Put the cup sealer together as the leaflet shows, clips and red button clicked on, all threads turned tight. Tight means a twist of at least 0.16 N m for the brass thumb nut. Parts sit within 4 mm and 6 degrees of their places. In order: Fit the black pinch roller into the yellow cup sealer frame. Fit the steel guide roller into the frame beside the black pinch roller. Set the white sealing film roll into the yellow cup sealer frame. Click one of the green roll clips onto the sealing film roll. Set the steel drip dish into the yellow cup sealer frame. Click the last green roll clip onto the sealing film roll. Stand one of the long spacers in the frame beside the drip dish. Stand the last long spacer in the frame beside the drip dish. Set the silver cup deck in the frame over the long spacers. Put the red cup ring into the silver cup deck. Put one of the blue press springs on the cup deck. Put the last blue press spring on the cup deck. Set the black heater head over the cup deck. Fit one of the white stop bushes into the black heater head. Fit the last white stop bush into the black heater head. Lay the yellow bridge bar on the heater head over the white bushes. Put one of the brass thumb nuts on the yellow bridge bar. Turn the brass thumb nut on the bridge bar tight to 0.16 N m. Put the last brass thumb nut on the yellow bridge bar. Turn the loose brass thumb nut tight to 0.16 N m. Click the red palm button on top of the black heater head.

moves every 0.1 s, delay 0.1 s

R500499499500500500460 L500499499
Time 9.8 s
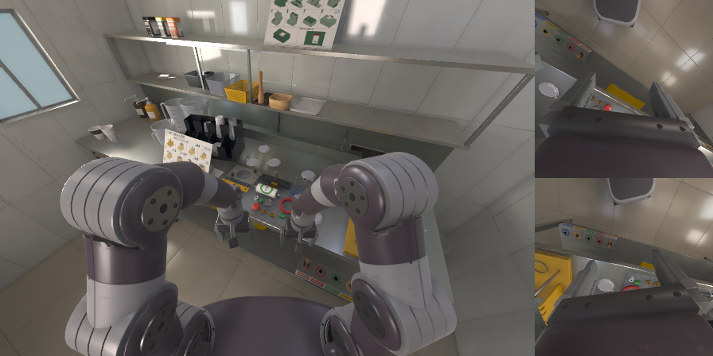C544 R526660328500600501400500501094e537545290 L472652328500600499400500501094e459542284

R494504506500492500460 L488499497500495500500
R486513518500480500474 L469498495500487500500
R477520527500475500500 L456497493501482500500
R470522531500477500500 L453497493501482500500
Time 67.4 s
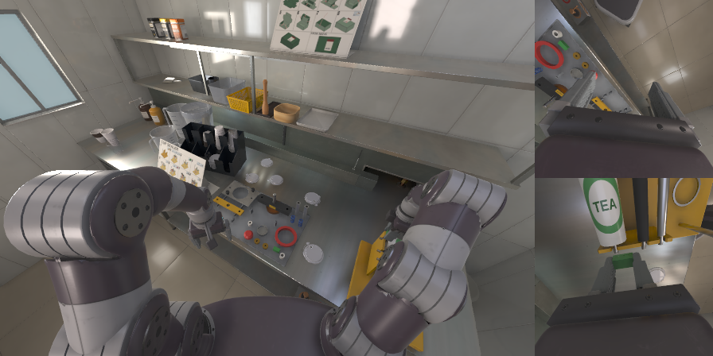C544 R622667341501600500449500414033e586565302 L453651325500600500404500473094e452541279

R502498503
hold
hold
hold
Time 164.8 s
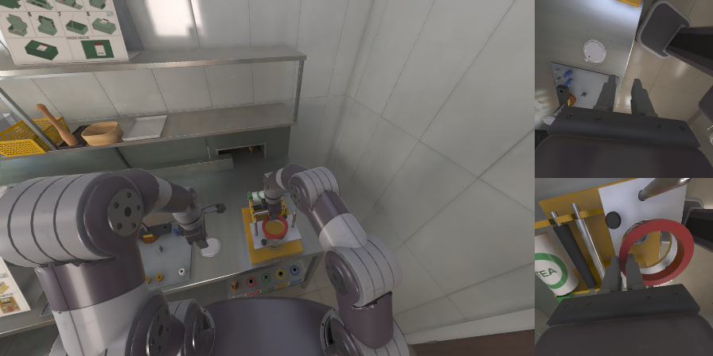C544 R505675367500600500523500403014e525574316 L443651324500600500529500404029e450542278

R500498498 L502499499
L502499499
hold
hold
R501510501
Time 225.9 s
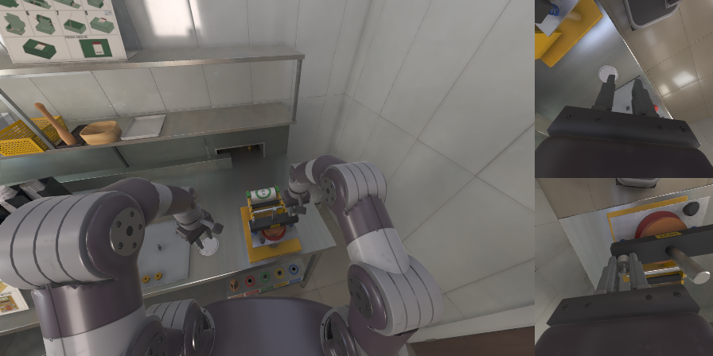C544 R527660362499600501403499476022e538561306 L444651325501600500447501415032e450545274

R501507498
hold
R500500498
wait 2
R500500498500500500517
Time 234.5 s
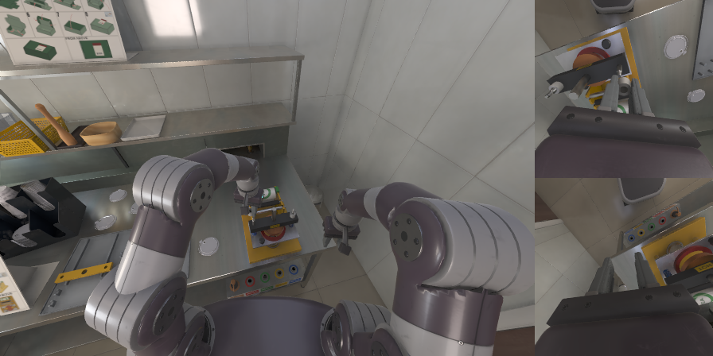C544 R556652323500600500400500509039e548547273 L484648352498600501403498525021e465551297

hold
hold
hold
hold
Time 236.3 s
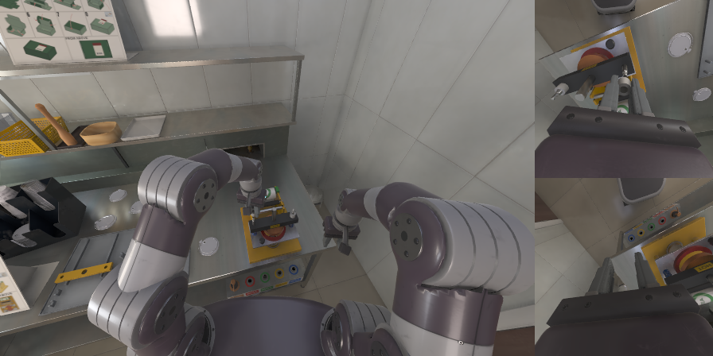C544 R556652323500600500400500509039e548547273 L485649352499600501404499527021e466552298

L499511497
L500505499500500500500
L500501499
hold
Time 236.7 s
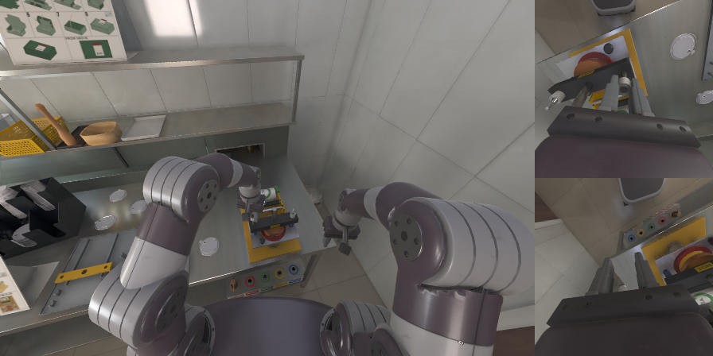C544 R556652323500600500400500509039e548547273 L485654351500600501404500529021e466553299

hold
L499504499
L499508499
L500510499
L500509499
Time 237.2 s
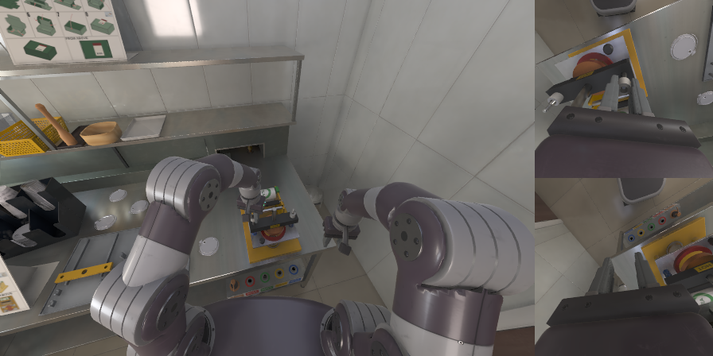C544 R556652323500600500400500509039e548547273 L485657351500600501404500529021e466554300

hold
L499501499
hold
hold
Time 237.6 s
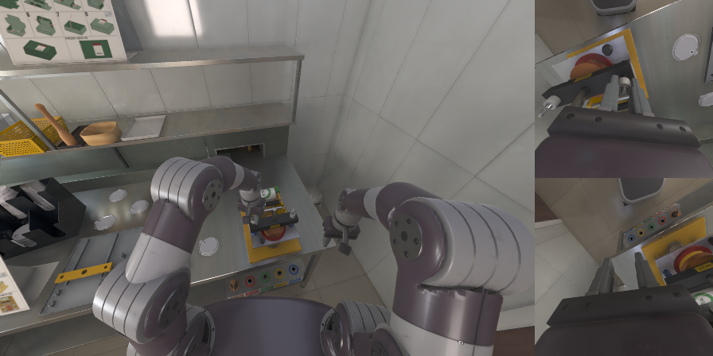C544 R556652323500600500400500509039e548547273 L485659351500600501404500529021e467555301

hold
L500505499
L500511499
L500513499
L500512499
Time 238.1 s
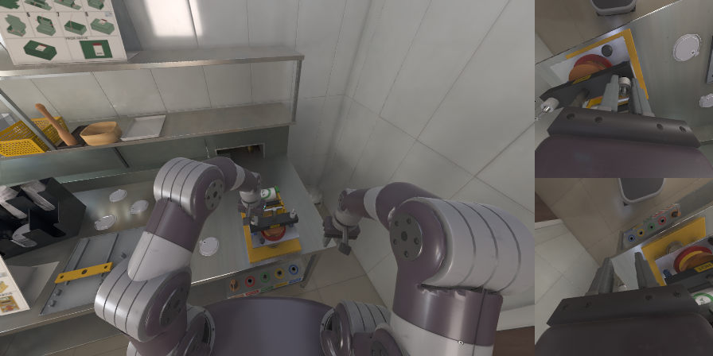C544 R556652323500600500400500509039e548547273 L485662351500600500404500529021e467557302

L499507499
L499502499
hold
hold
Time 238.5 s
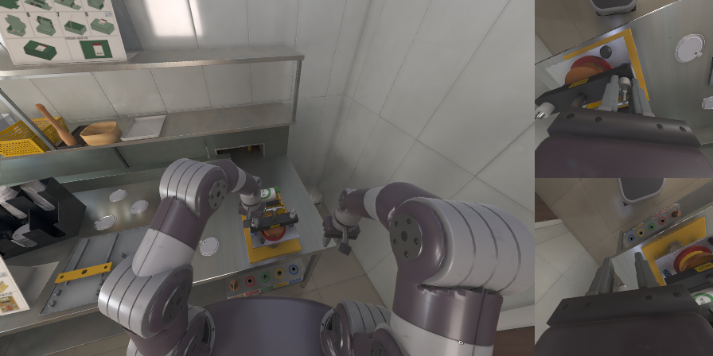C544 R556652323500600500400500509039e548547273 L485665351500600501404500529021e468558304

hold
L499499499
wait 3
L500499499500500500517
hold
hold
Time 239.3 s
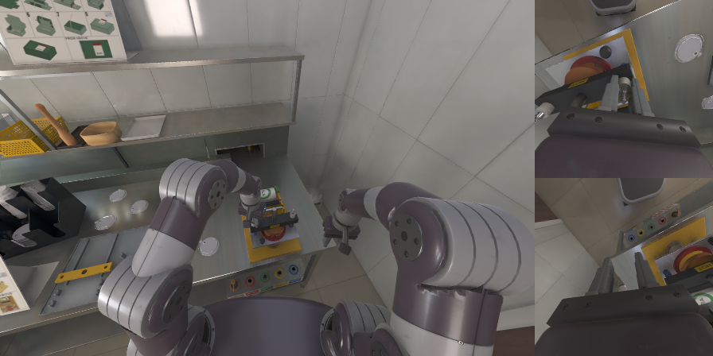C544 R556652323500600500400500509039e548547273 L485665351500600501404500529026e468558304

hold
L499494499
L499480499
L496468497500504500500
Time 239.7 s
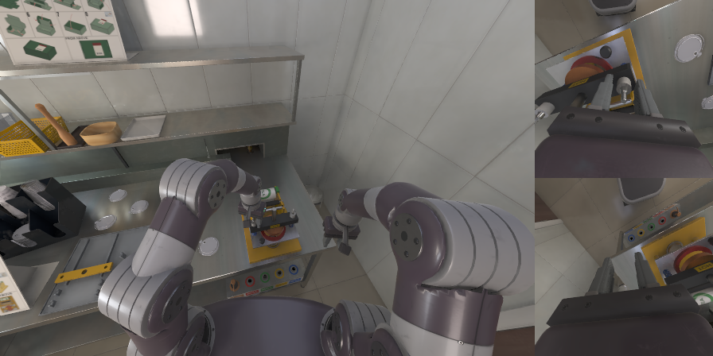C544 R556652323500600500400500509039e548547273 L485664351500600500404500529038e468558303

L489462493500513500500
L479463491500522500526
L469470493500528501500
L460480497500532501500
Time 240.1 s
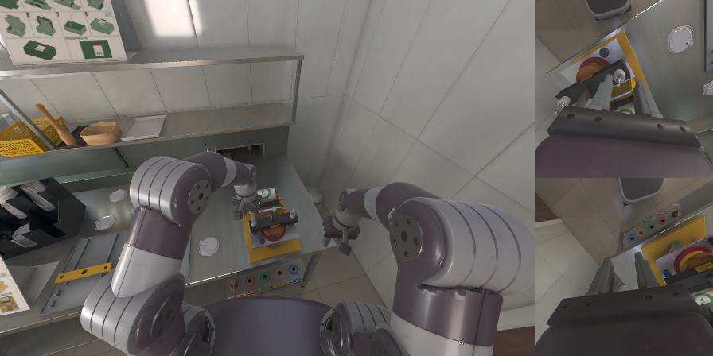C544 R556652323499600500400499509039e548547273 L480649349501600501411500545040e463550295

L450490503499534501500
L443497505499534501500
L442500504500533502500
L442502502500533502500
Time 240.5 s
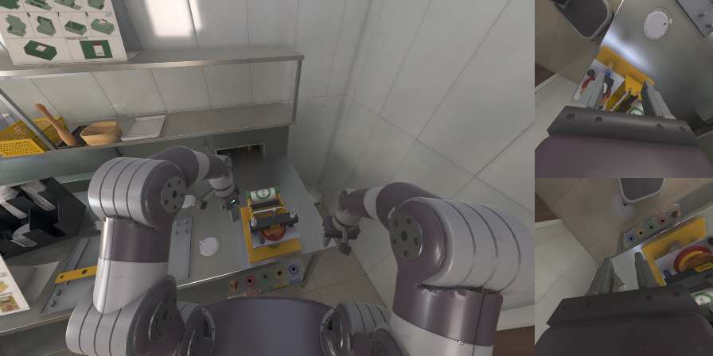C544 R556652323499600500400499509039e548547273 L461644350501600500442501581064e455548292

L444506501500531502500
L449515505500526501500
L457530514500516501500
L464542523500508501500
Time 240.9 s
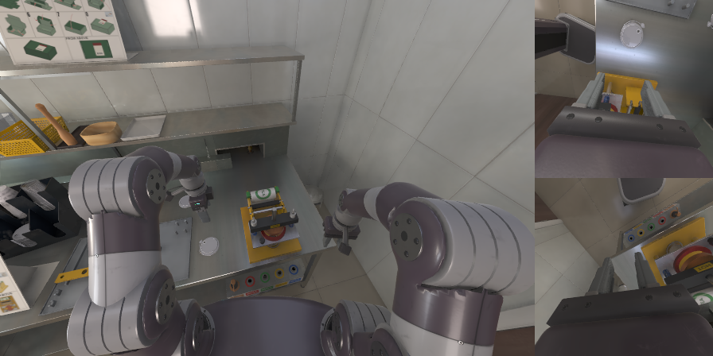C544 R556651323499600500400500509039e548547273 L438647352501600500482500598064e446549296

L469546526500506501500
L470548527501505501500
L470548526501505502500
L470547525501505501500
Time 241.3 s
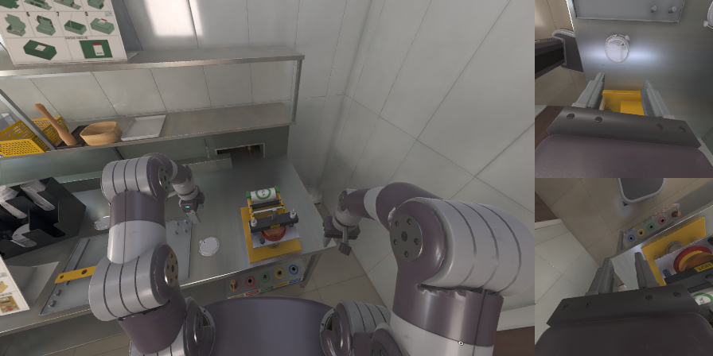C544 R556652323500600500400500509039e548547273 L424666362501600499492501600064e438563311

L471546525501505501500
L470547526501505501500
L471547526502505501500
L475541521502504501500
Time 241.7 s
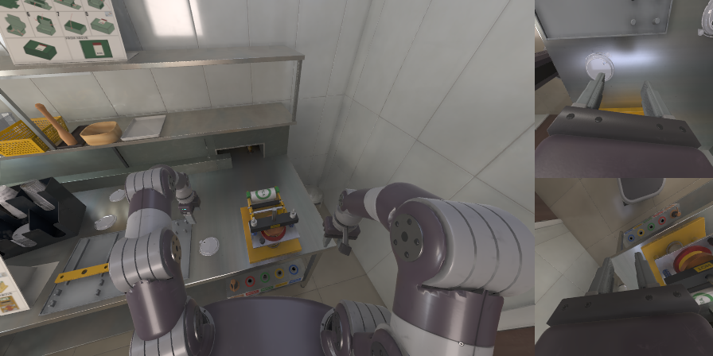C544 R556651323500600500400500509039e548547273 L412685373500600498500502600064e430583324

L487522511
L496506502
hold
hold
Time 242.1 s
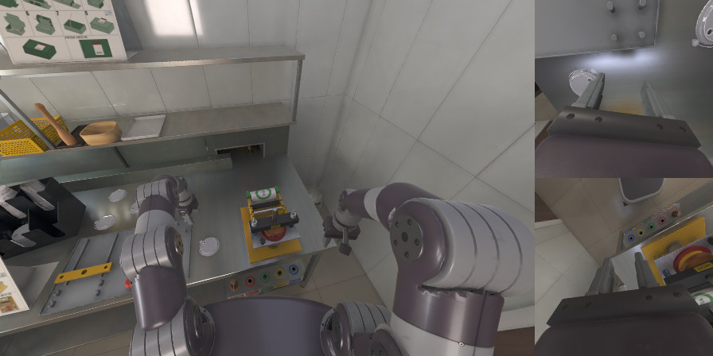C544 R556652323500600500400500509039e549547272 L406696379500600500503500600064e426595328

L501500500500500500500
hold
B499504502
B497513506
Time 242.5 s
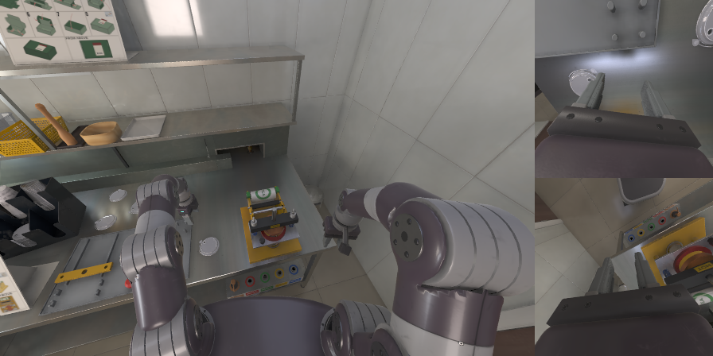C544 R556652323500600500400500509039e548547273 L405697379500600500503500600064e425596329

B494524511
B491535516
B489544520
L496500498 B487552524
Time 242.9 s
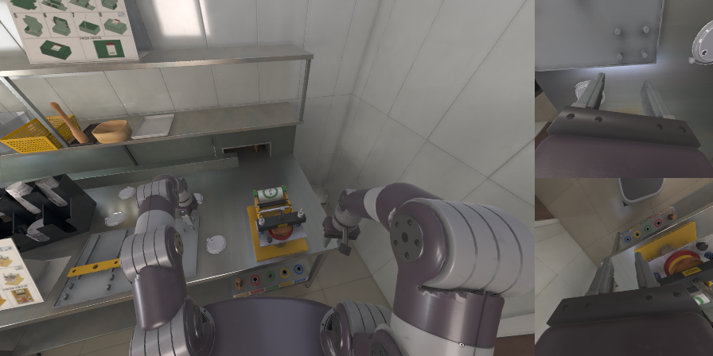C544 R555652323499600500400499509039e546547272 L404696379499600500503500600064e423595328

B485558527
B483562529
B483563530
B483565531
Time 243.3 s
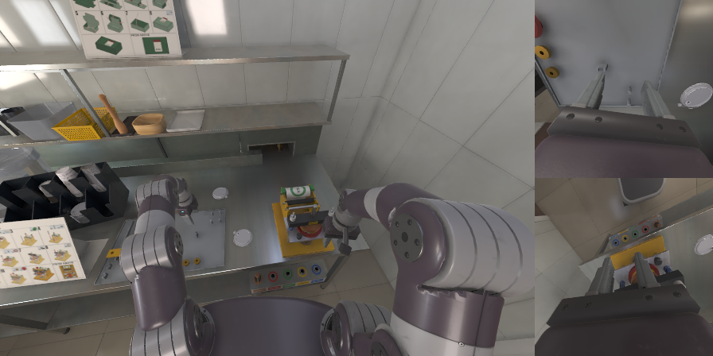C544 R556652323500600500400500509039e549547272 L405697379500600500503500600064e425595328

B483563530
B484560528
B486554525
B488547522
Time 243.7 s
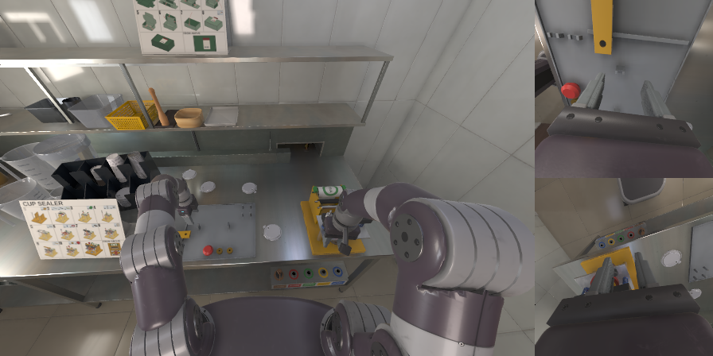C544 R556651323500600500400500509039e546547272 L406697379500600500503500600064e422595327

B490539518
B493529513
B496518508
hold
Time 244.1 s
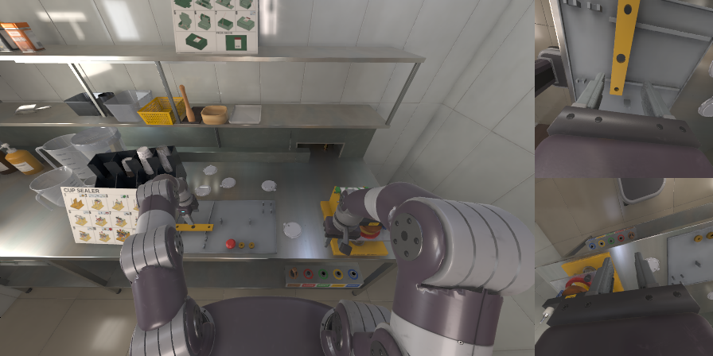C544 R557651323500600500400500509039e550547273 L407697379500600500503500600064e427595329

hold
hold
hold
hold
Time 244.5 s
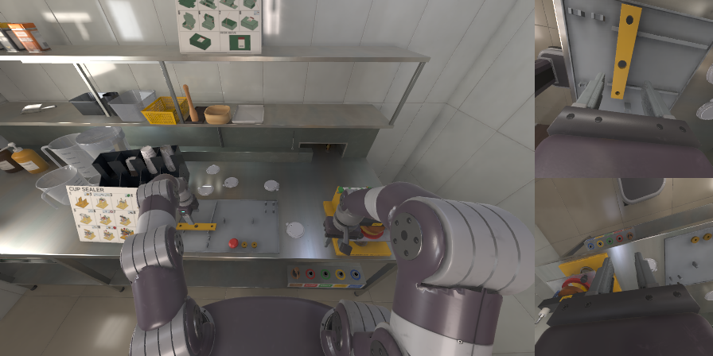C544 R556652323499600500400499509039e548547273 L406696379500600500503500600064e425595329

hold
hold
hold
hold
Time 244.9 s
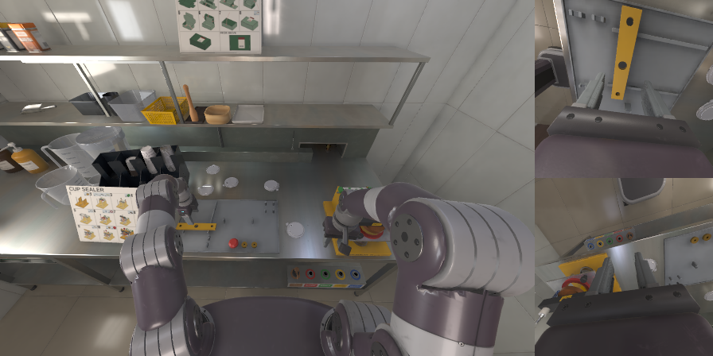C544 R556651323500600500400500509039e549547273 L406697379500600500503500600064e426595329

hold
L497522497500500500486
L494544495500499500500
L495548496
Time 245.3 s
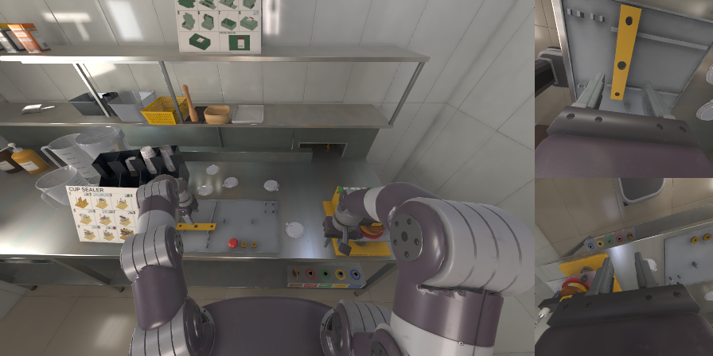C544 R556652323500600500400500509039e548547273 L405700379500600500503500600056e424598329

L498536498
L500525499
L501516499
L501508498
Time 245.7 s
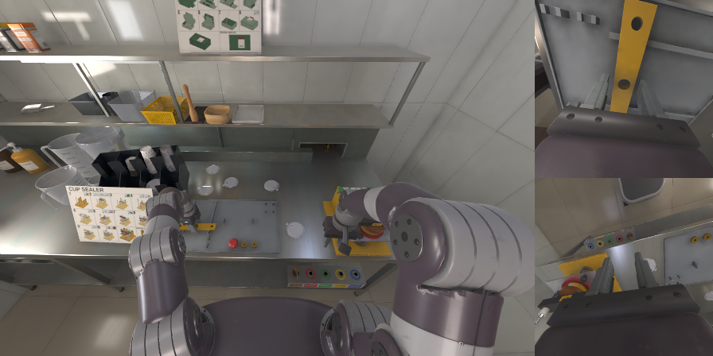C544 R556651323500600500400500509039e549547272 L404717378500600499502501600050e423612331

hold
hold
L500499500500500500460
L500499500500500500460
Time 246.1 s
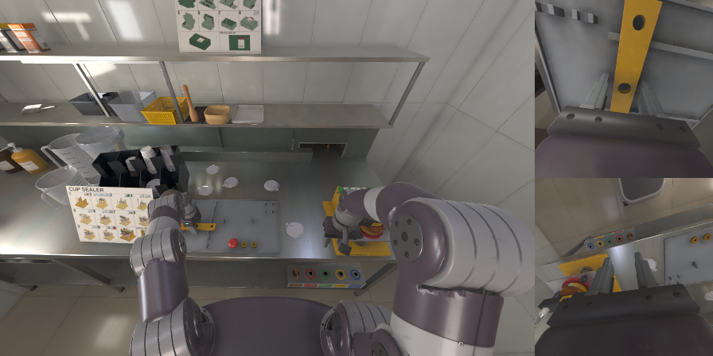C544 R556651323500600500400500509039e549547273 L404719378500600500502500600050e423614331

L501499499500500500461
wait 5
L501498499
hold
hold
R486513514 L501489499
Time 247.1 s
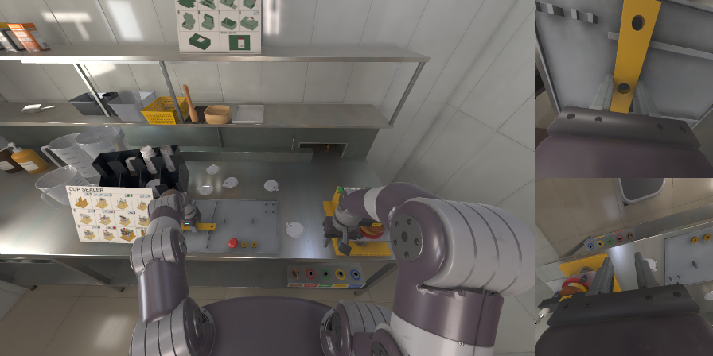C544 R556651323500600500400500509039e549547272 L404719378500600499502501600036e423614331

R472527529500499500515 L501478499
R464533535500496500500 L500468500
R461532533501494500500 L500464500
R457531529501493501500 L501473499
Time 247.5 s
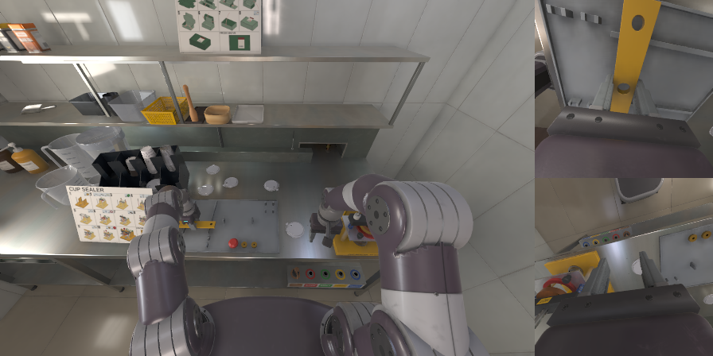C544 R546661333500600499400500507054e546553287 L404711378500600500502500600036e424607330

R455531524501493501500
R452531520501493501500
R450531516502494501500 L500498499
R449530511501493501500
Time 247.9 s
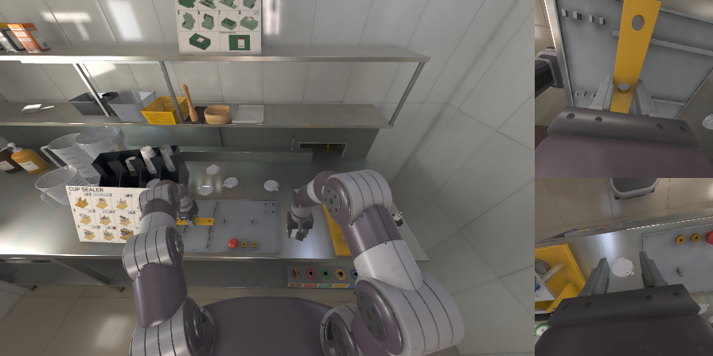C544 R529673343501600498400501498054e536563302 L404705378500600499502501600036e424601329

R448529508501493501500
R446528507501493501500
R445527507501492502500
R445526507501492502500
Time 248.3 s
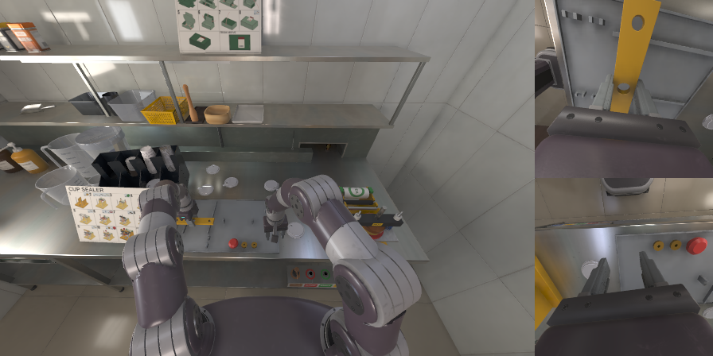C544 R505687349501600499401501487054e523576310 L404705378500600499502501600036e424601329

R449524507501493501500
R465516504501495501500
R483507501501497502500
R495501500
